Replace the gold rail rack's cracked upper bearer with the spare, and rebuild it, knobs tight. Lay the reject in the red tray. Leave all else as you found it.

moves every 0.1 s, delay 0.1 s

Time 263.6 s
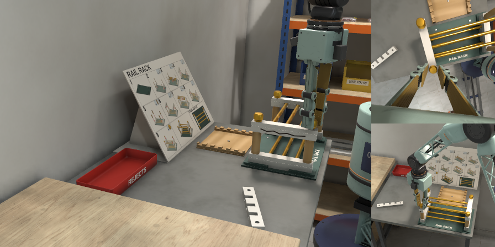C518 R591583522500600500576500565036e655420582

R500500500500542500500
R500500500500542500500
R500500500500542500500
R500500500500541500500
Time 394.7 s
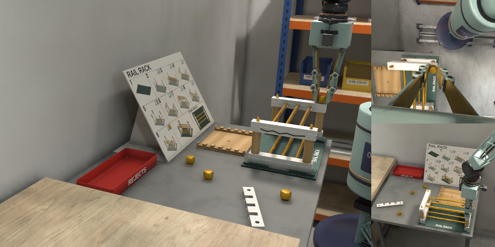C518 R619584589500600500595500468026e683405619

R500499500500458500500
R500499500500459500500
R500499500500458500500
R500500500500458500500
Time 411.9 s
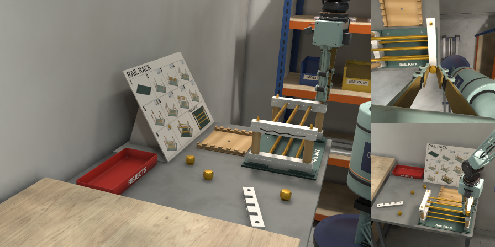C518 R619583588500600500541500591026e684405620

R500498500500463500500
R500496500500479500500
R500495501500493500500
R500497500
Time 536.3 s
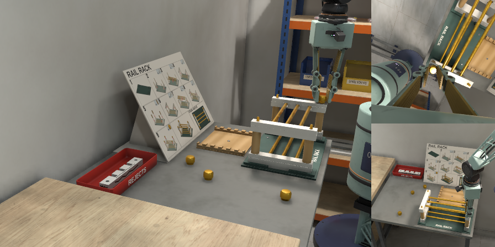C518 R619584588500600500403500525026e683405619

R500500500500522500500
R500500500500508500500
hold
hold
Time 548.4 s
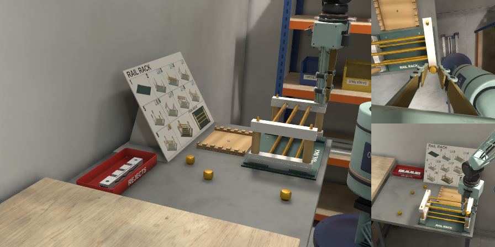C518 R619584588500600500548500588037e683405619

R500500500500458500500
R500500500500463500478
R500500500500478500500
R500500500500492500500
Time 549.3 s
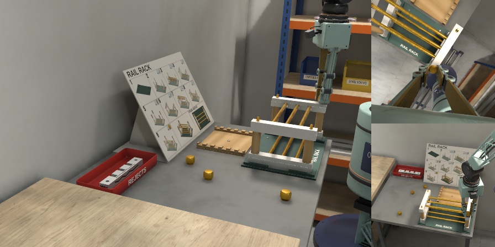C518 R619584588500600500499500600027e683405619

R500500500500534500500
R500500500500542500500
R500500500500543500500
R500500500500543500500
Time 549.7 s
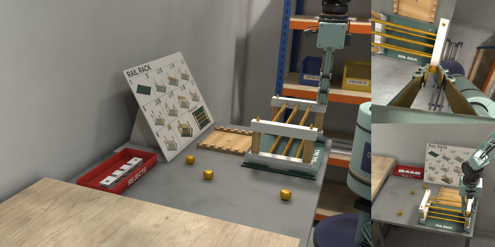C518 R619584588500600500545500589027e683405619

R500500500500542500500
R500500500500542500500
R500500500500542500500
R500500500500542500500
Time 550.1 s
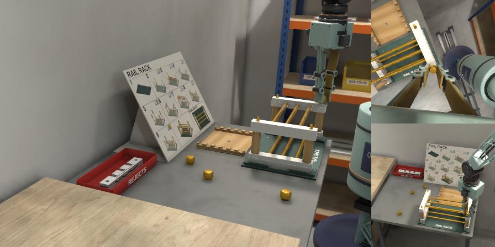C518 R619584588500600500589500546027e683405619

R500500500500542500500
R500500500500542500500
R500500500501542500500
R500500500501542500500
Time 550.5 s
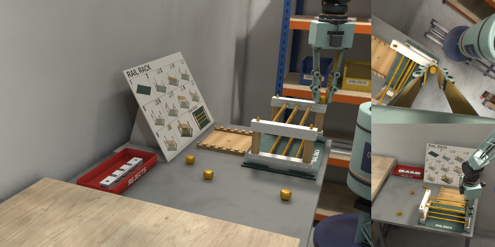C518 R619584588500600500599500486027e683405619

R500500500500542500500
R500500501500542501500
R500500500500542501500
R500500500500542500500
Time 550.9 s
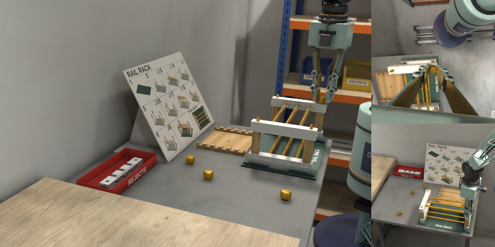C518 R619584588500600500578500437027e683405619

R500500500500542500500
R500500500500542500500
R500500500500542500500
R500500500500542500500
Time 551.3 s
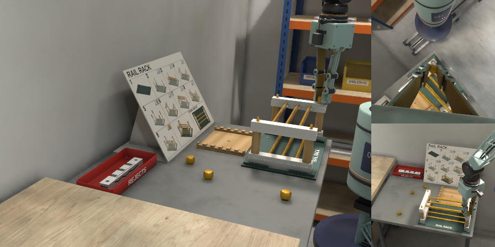C518 R619584588500600500519500402027e683405619

R500500500500542500500
R500500500500543500500
R500500500500542500500
R500500500500542500500
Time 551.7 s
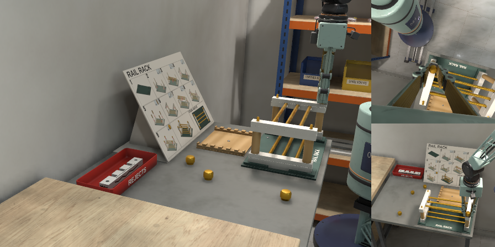C518 R619584588500600500458500409027e683405619

R500500500500542500500
R500500500500542500500
R500500500500542500500
R500500500500542500500
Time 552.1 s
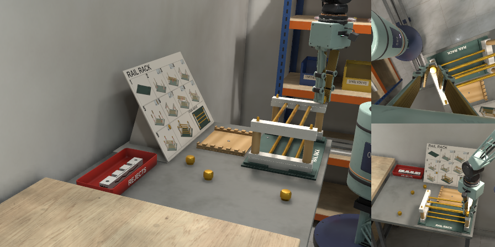C518 R619584588500600500418500443027e683405619

R500500500500542500500
R500500500500542500500
R500500500500542500500
R500500500500543500500
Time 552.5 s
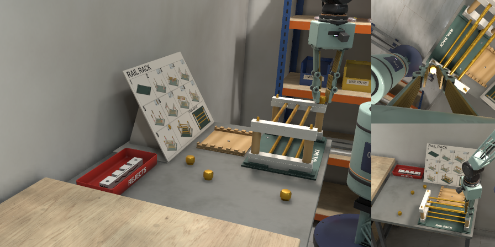C518 R619584588500600500400500501027e683405619

R500500500500538500510
R500500500500522500500
R500500500500508500500
hold
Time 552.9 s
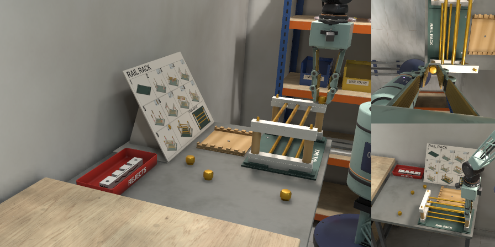C518 R619584589500600500414500551037e683405619

hold
hold
hold
R500500500500482500500
R500500500500465500500
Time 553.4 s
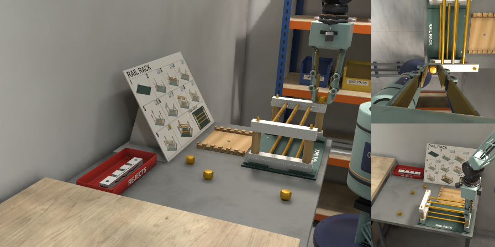C518 R619584589500600500413500549037e683405619

R500500500500458500500
R500500500500458500500
R500500500500458500500
R500500500500458500500
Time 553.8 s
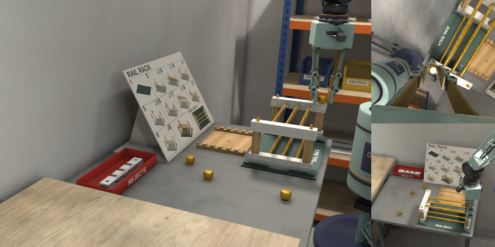C518 R619584588500600500400500490037e683405619

R500500500500458500500
R500500500500458500500
R500500500500458500500
R500500500500457500500
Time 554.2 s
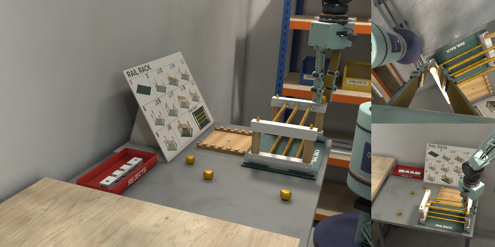C518 R619584588500600500424500434037e683405619

R500500500500458500500
R500500500500458500500
R500500500500458500500
R500500500500458500500
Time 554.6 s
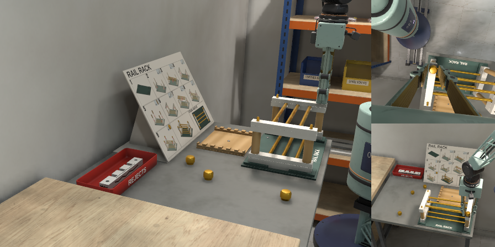C518 R619584588500600500477500403037e683405619

R500500500501458500500
R500500500501458500500
R500500500500458500500
R500500500500458500500
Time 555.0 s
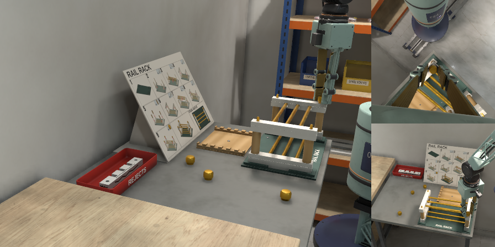C518 R619584588500600501531501405037e683405619

R500500500500458500500
R500500500500458500500
R500500501500458500500
R500500500500458500500
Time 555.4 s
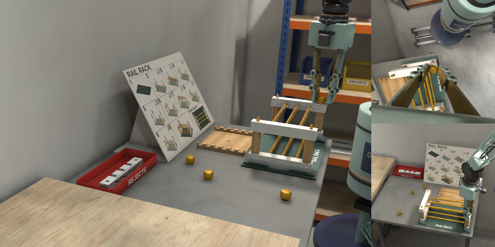C518 R619584589500600500585500447037e683405619

R500500500500458500500
R499500500500458500500
R500500500500458500500
R500500500500458500500
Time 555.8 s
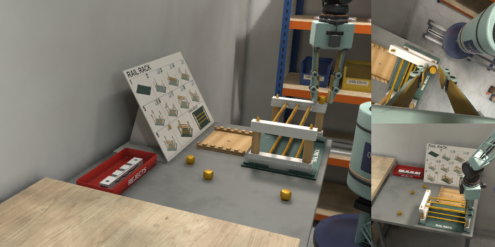C518 R619584589500600500600500506037e683405619

R500500500500458500500
R500500500500458500500
R500500500500458500500
R500500500500458500500
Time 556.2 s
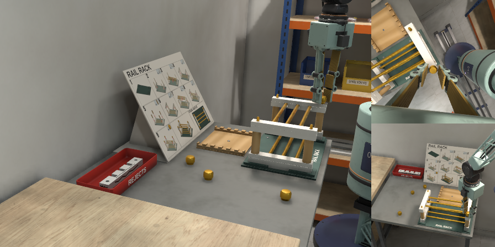C518 R619584588500600500578500563037e683405619

R500500500500458500500
R500500500500458500500
R500500500500458500500
R500500500500463500478
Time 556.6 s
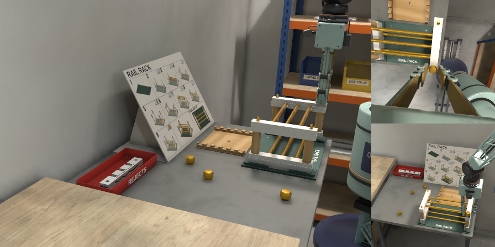C518 R619584588500600500527500596037e683405619

R500500500500478500500
R500500500500492500500
hold
hold
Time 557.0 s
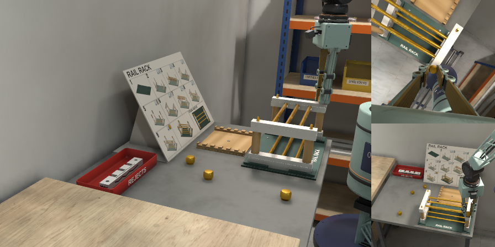C518 R619584588500600500499500600027e683405619

hold
hold
R500500500500517500500
R500500500500534500500
R500500500500542500500
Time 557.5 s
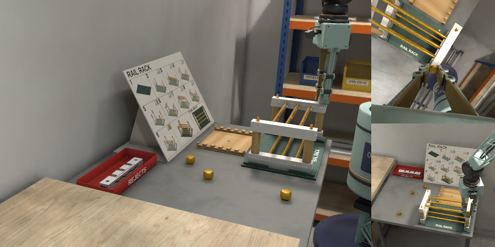C518 R619584588500600500515500599027e683405619

R500500500500542500500
R500500500500542500500
R500500500500542500500
R500500500500542500500
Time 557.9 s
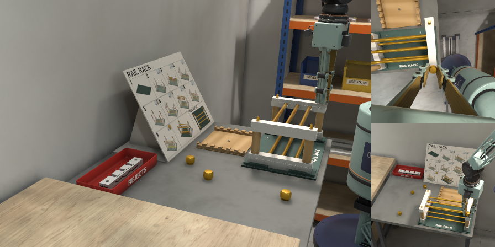C518 R619584588500600500570500572027e683405619

R500500500500542500500
R500500500500542500500
R500500500500542500500
R500500500500542500500
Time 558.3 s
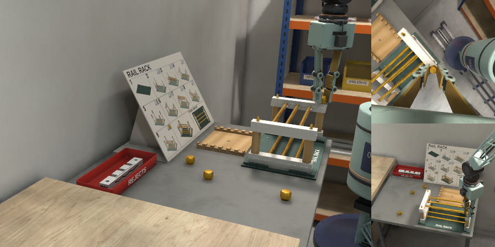C518 R619584588500600500598500518027e683405619

R500500500500542500500
R500500500500542500500
R500500500500542500500
R500500500500542500500
